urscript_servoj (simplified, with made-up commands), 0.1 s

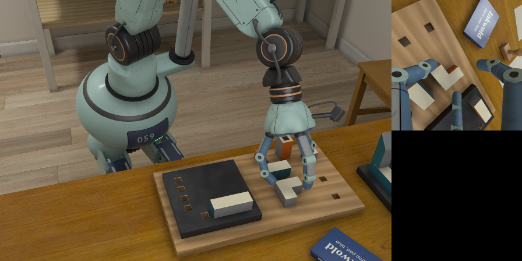R joints -11 10 99 -29 32 106, 600 50 77, 50 -13 -86, 18 -95 25, 73, tips 0 -44 146, 38 22 146, -38 22 146. Torso joints 30. Base. Camera 979 -424 658, -65 42 -63, 53 85 1
servoj([-0.1876, 0.1756, 1.7216, -0.5040, 0.5607, 1.8584])
rq_move(124)
set_thumb([0.000, -0.044, 0.146])
set_index([0.038, 0.022, 0.146])
set_middle([-0.038, 0.022, 0.146])
set_torso([0.030])
set_base([0.000, 0.000, 0.0000])

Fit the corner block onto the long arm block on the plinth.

servoj([-0.1911, 0.2012, 1.7397, -0.5554, 0.5354, 1.9195])
set_thumb([0.000, -0.045, 0.146])
set_index([0.039, 0.023, 0.146])
set_middle([-0.038, 0.022, 0.147])
